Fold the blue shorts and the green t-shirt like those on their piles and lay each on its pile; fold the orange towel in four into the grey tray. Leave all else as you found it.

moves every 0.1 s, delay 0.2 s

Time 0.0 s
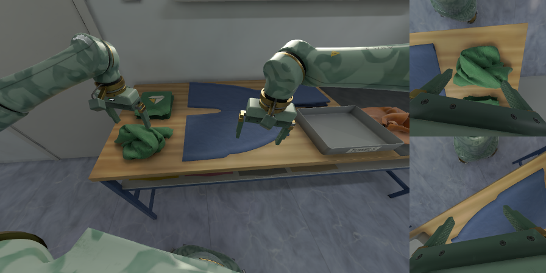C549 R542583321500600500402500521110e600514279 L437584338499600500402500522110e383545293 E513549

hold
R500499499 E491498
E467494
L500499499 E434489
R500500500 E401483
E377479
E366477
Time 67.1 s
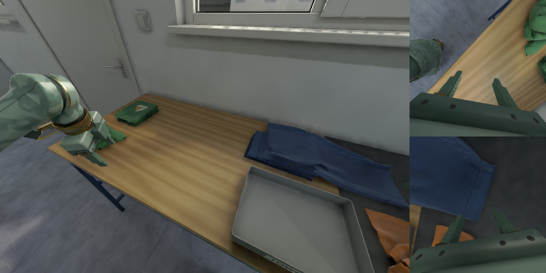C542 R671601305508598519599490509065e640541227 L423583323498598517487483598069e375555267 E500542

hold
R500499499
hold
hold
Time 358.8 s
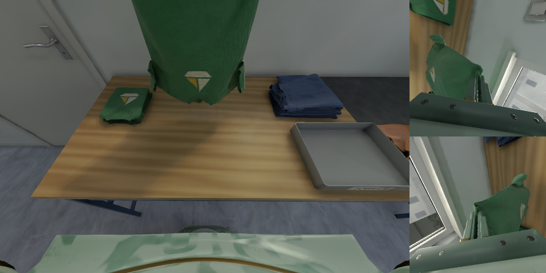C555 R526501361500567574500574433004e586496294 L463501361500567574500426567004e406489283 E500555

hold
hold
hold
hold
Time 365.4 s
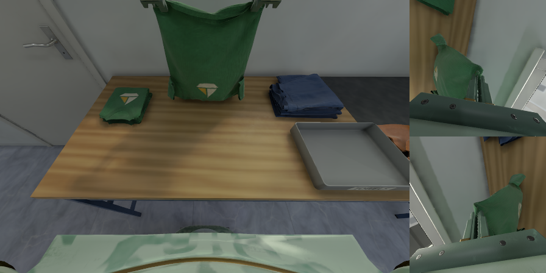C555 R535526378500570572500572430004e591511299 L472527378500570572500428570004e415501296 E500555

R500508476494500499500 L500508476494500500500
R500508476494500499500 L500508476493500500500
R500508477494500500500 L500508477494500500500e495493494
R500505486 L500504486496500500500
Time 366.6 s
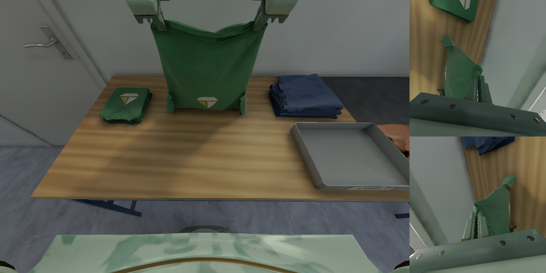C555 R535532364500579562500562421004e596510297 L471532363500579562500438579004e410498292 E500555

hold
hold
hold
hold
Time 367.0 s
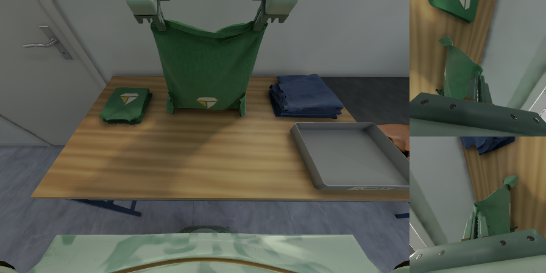C555 R535532364500579562500562421004e596510297 L471532363500579562500438579004e410498292 E500555

hold
hold
hold
hold
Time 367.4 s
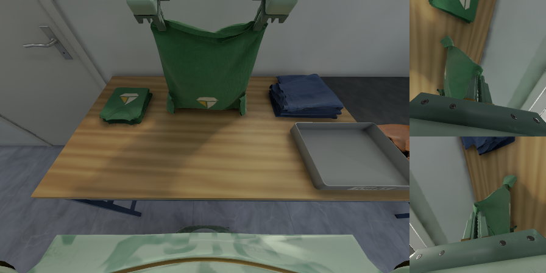C555 R535532364500579562500562421004e596510297 L471532363500579562500438579004e410498292 E500555

hold
hold
hold
hold
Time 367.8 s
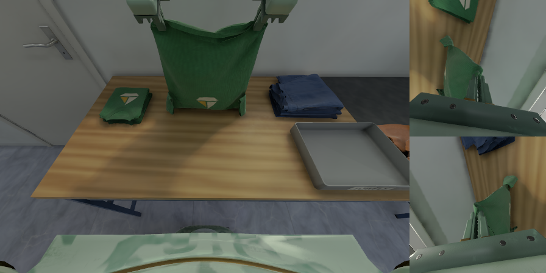C555 R535532364500579562500562421004e596510297 L471532363500579562500438579004e410498292 E500555

hold
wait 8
B497500500
B486499499
B473499498
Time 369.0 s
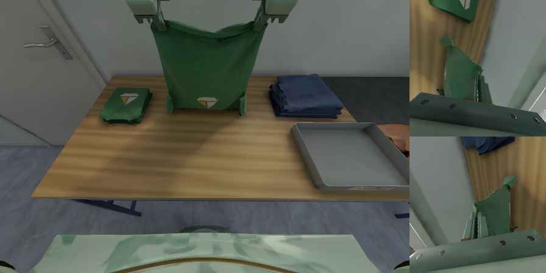C555 R535532364500579562500562421004e596510297 L471532363500579562500438579004e410498292 E500555

B464499498
B467499498
B481499499
hold
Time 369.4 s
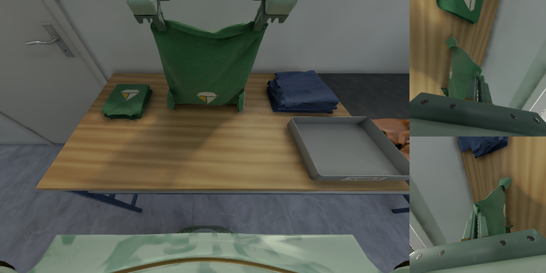C555 R535532364500579562500562421004e596510297 L471532363500579562500438579004e410498292 E500555

hold
hold
hold
hold
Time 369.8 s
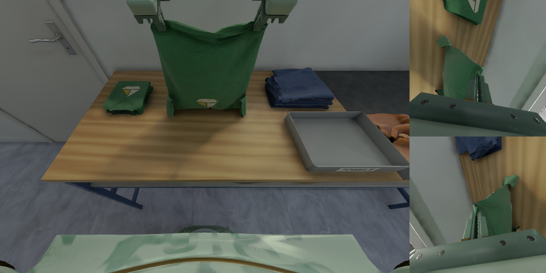C555 R535532364500579561500561421004e596510296 L471533363500579561500439579004e410498291 E500555

hold
hold
hold
hold
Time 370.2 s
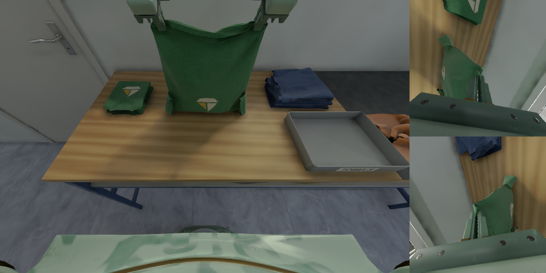C555 R535532364500579562500562421004e596510297 L472532363500579562500438579004e410498292 E500555

hold
R499509492497500500500 L499509492497500500500
R498518485493500500500 L498517484493500500500
R498521481492500500500 L497521480492500500500
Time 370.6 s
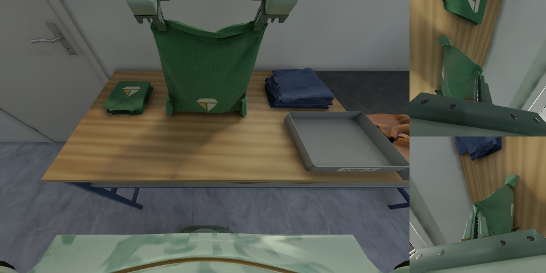C555 R535532364500579562500562421004e596510297 L471532363500579562500438579004e410498292 E500555

R498521481492500500500 L497521480492500500500
R498521481492500500500 L497521481492500500500
R498521481492500500500 L498521481492500501500
R498522481492499500500 L499521481492500501500
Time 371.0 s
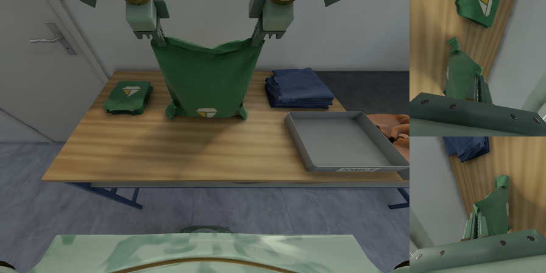C555 R534540357500584554500554416004e598513297 L471540356500584554499446584004e407500292 E500555

R500523481493500500500 L500522480493500500500
R500523480494500500500 L500523480494500500500
R500522480494500500500 L500523480494500500500
R500522481494500500500 L500522481493500500500
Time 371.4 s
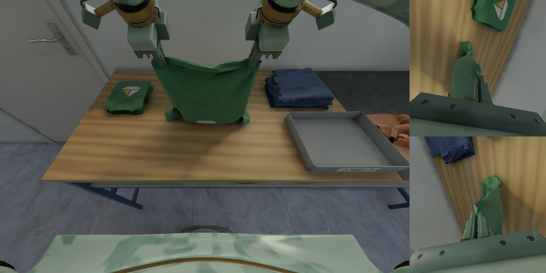C555 R534550349500590544501544410004e599516297 L470550348500590544500456590004e405502291 E500555

R500523481494500500500 L500523481493500500500
R500523481493500500500 L500523481494500500500
R500523480493500500500 L500523481494500500500
R500522480494500500500 L500522480495500500500
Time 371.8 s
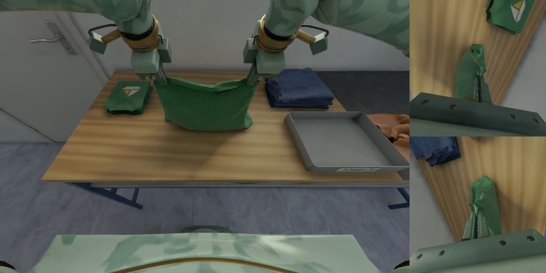C555 R534560341500593537501537407004e601521297 L470560340500593536499464593004e404504292 E500555

R501521480495500500500 L500521480495500500500
R501520480496500500500 L500520480495500500500
R500521480496500500500 L500521480495500500500
R500521480495500500500 L500521480496500500500
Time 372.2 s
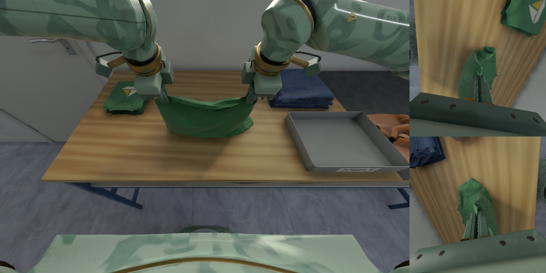C555 R534570332500596529501529404004e603526297 L470570332500596529499471596004e402508293 E500555

R500521480495500500500 L500521480496500500500
R500521480495500500500 L500521480495500500500
R500520481496500500500 L500520480495500500500
R500521481496500500500 L500520481495500500500
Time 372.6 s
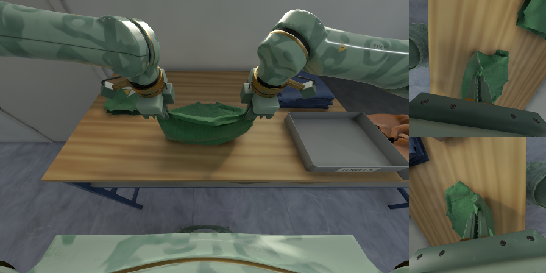C555 R534579324500597522501522403004e605532296 L470579324500597523499477597004e402511293 E500555

R500521480495500500500 L500520481496500500500
R500521480495500500500 L500521480496500500500
R500520480496500500500 L500521480496500500500
R500521482497500500500 L500522482496500500500
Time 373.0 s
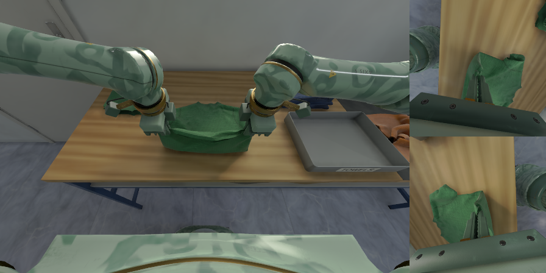C555 R534588316500599516500516401004e606537296 L470588315500599516499484599004e401515295 E500555

R500521485498500500500 L500521484
R500522485498500500500 L500522485499500500500
R500522485 L500522485499500500500
R501522485499500500500 L500522485498500500500
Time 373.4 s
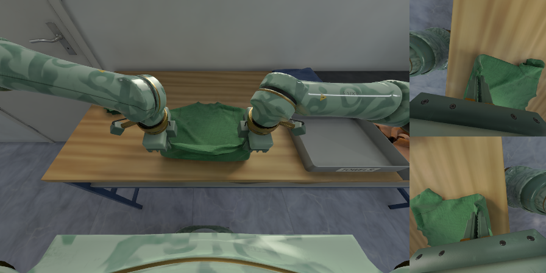C555 R534597308500599512501512401004e606544295 L470597308500599512499488599004e402520296 E500555

R500522485499500500500 L500522485
R500521485498500500500 L500521486
R500520486 L500520487499500500500
R500512491 L500512491
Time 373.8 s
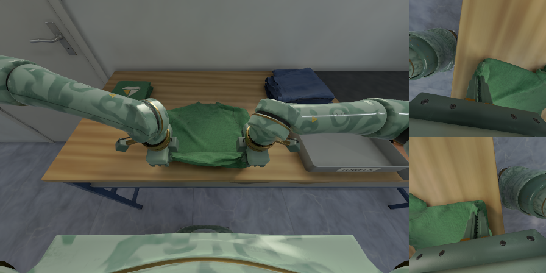C555 R534607302500599510500510401004e606550293 L470607302500600510499490600004e403527298 E500555

R500504497 L500504496
hold
hold
hold
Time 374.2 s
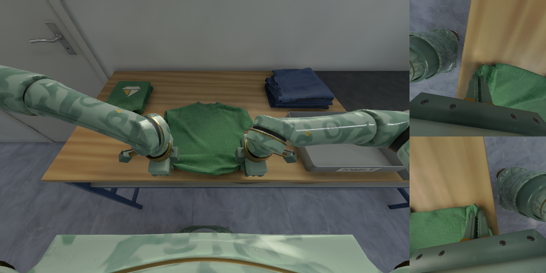C555 R534613298500600509501509400003e606554292 L471613298500600509499491600004e404531299 E500555

R500500497500500500510 L500500497500500500510
R500500494500500500523 L500500494500500500523
R500500493 L500499493
R500499493500500500513 L500499493500500500513
R500499493e500497501 L500500493
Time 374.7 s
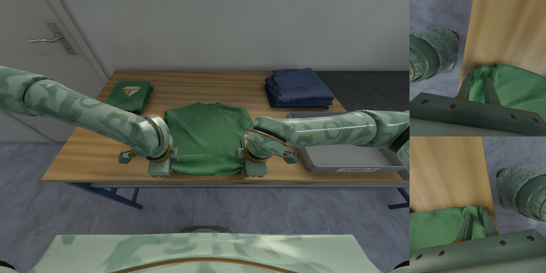C555 R534613297500600509501509400026e607554292 L471613297500600509499491600027e404531299 E500555

R500498493500500500503 L500498493500500500503
R501489495499500500500 L499488496499500500500
R502478498498500500500 L498478499498500500500
R502473501498500500500 L498473500498500500500
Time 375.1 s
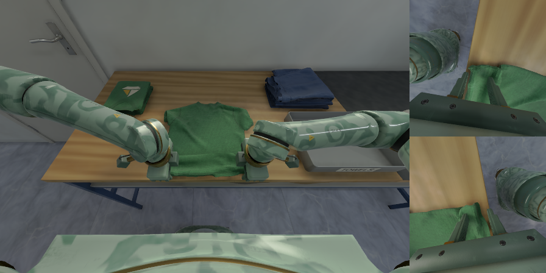C555 R534612295500600509501509400042e606553292 L471613294500600509499491600043e404531299 E500555

R503473503498498500505 L497473502498499500505
R508479513499492499500 L492479514498493499500
R514485525500486499500 L486485526499486499500
R516488532500483499500 L483488532500483499500
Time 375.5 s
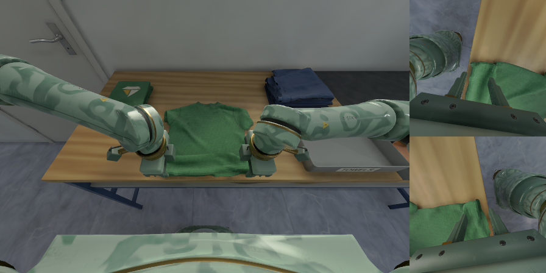C555 R535602295500600506501506400047e608548293 L470602294500600506498494600048e402523297 E500555

R517488532500483499505 L483488532501483499505
R517487532501483499500 L482487532501482499500
R517488532501482499500 L482488531501482499500
R517488532501482498500 L482488532500482499500
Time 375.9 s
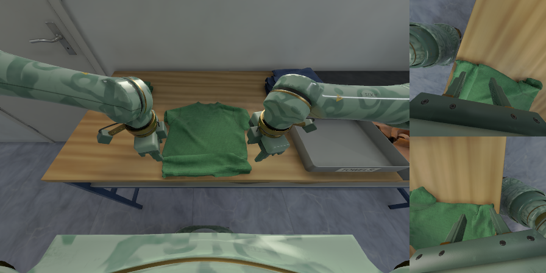C555 R541597307500600506524505403052e613541290 L463596306500600506476495597053e395519291 E500555

R518488532501483498505 L483488532500483499505
R517488532501482499500 L483488532501483499500
R517488532501482499500 L483488531501482499500
R517487532501482499500 L482488531501482500500
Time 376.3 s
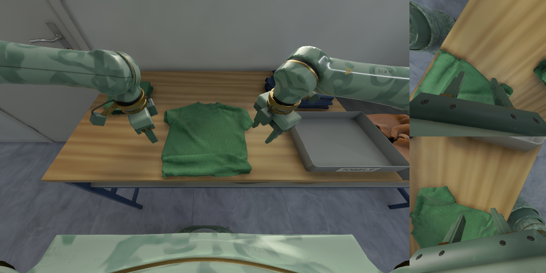C555 R549592321500600506548505412057e615535288 L455591320501600506452495587058e391517288 E500555

R516488529501484499500 L484488530500484500500
R510493518501490499500 L490492518500490499500
R504497506501496499503 L497497506501497500503
L500499500501500500500
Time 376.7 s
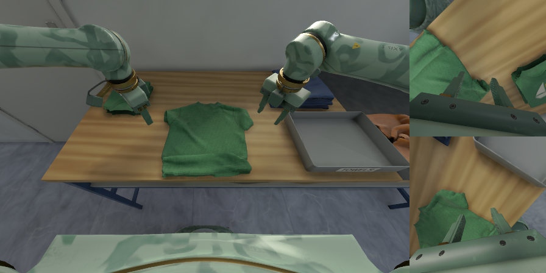C555 R556587334500600507569505428057e615531288 L448587333500600507431495572058e391516287 E500555

hold
L500500499
hold
hold
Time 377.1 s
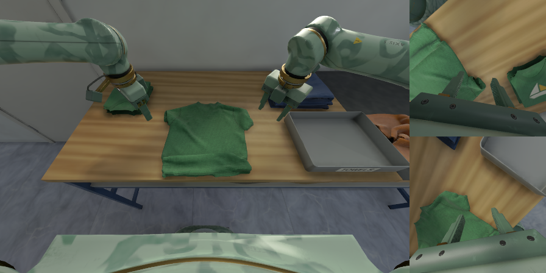C555 R557586336500600507572505430060e615530288 L447586335500600507429495570061e391516287 E500555

hold
hold
hold
L501500499
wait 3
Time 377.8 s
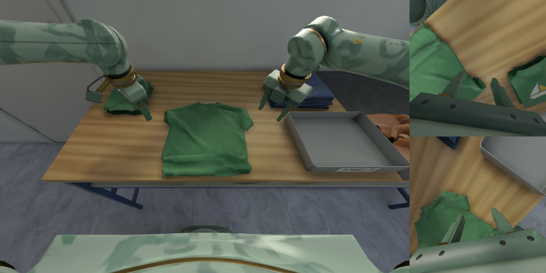C555 R557586336500600507571505430060e615530288 L447586335500600507429495570061e391516287 E500555

B501500500
B505499500
B510499500
L500500501 B515499500
B519498500
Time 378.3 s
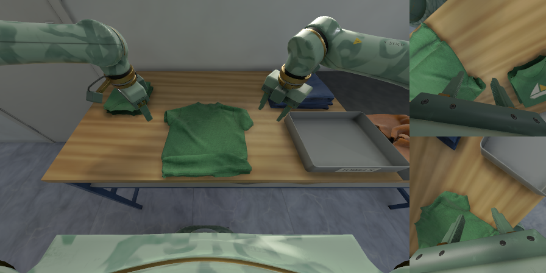C555 R557586336500600507571505430060e615530289 L447586335500600507429495570061e391516288 E500555

B520498500
B519498501
B517498500
B514498500
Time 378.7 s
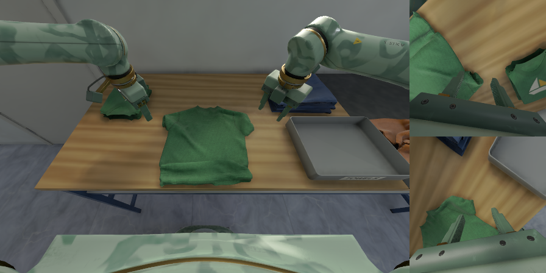C555 R557586336500600507571505430060e615530288 L447586335500600507429495570061e391516287 E500555

B509499500
hold
hold
hold
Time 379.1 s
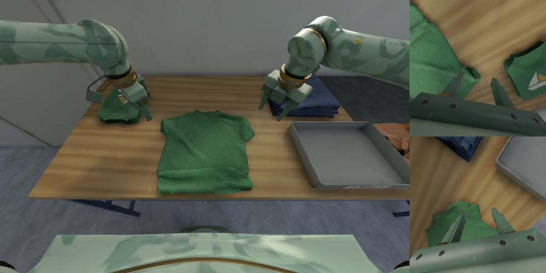C555 R557586336500600507571505430060e615530288 L447586335500600507429495570061e391516287 E500555

hold
hold
hold
hold
